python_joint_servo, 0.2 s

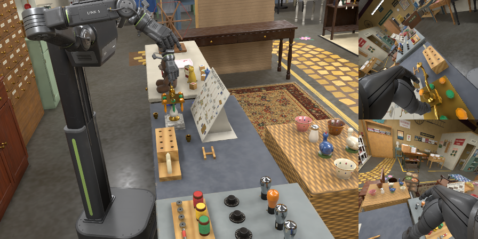R joints 3 113 9 111 101 -49 64, 502 -359 624, 21 44 -87, 90 -44 0, 53, tips 12 -5 104, 12 84 105, 5 37 62, -8 34 55, -18 33 50. L joints 59 76 -93 123 77 -31 -20, 367 210 262, 0 0 -100, -43 90 0, 34, tips 12 -8 105, 14 -73 107, 5 -36 74, -8 -34 55, -18 -33 50. Torso joints 920. Base. Camera 762 -1557 961, -18 87 -46, 98 17 -7
right.servo_j([0.056, 1.972, 0.159, 1.933, 1.760, -0.856, 1.113])
right.gripper.move(0.053)
right.move_thumb(0.012, -0.005, 0.104)
right.move_index(0.012, 0.084, 0.105)
right.move_middle(0.005, 0.037, 0.062)
right.move_ring(-0.008, 0.034, 0.055)
right.move_little(-0.018, 0.033, 0.050)
left.servo_j([1.023, 1.318, -1.625, 2.153, 1.343, -0.546, -0.358])
left.gripper.move(0.034)
left.move_thumb(0.012, -0.008, 0.105)
left.move_index(0.014, -0.073, 0.107)
left.move_middle(0.005, -0.036, 0.074)
left.move_ring(-0.008, -0.034, 0.055)
left.move_little(-0.018, -0.033, 0.050)
torso.move(0.920)
base.move(0.000, 0.000, 0.000)

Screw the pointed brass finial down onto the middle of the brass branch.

right.servo_j([0.054, 1.973, 0.160, 1.933, 1.761, -0.856, 1.112])
right.move_index(0.012, 0.083, 0.105)
right.move_middle(0.005, 0.037, 0.061)
right.move_little(-0.018, 0.033, 0.049)
left.servo_j([1.022, 1.318, -1.625, 2.152, 1.345, -0.545, -0.360])
left.gripper.move(0.079)
left.move_thumb(0.012, 0.010, 0.104)
left.move_index(0.019, -0.087, 0.105)
left.move_middle(0.005, -0.083, 0.106)
